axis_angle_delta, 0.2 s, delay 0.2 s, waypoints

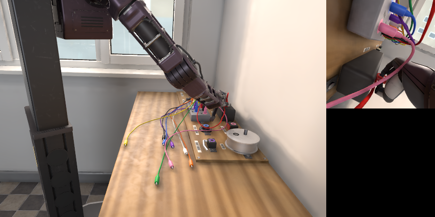R 642 -164 87, 92 -20 -34, 23 97 7, 0, tips 13 30 89, 15 48 91, 5 38 53, -8 36 47, -18 35 42. Base. Camera -176 -764 420, 55 76 -36, 82 -58 3

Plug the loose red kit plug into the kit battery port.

position: -0.2 -0.3 -1.4; rotation: 1.00 0.06 -0.08 0.7; gripper: 0.0; thumb: 0.6 2.5 -1.9; index: 0.7 -2.6 -2.2; middle: 0.0 -0.1 0.2; ring: 0.0 0.0 0.0; little: 0.0 0.0 0.0
base: 0.0 0.0 0.0
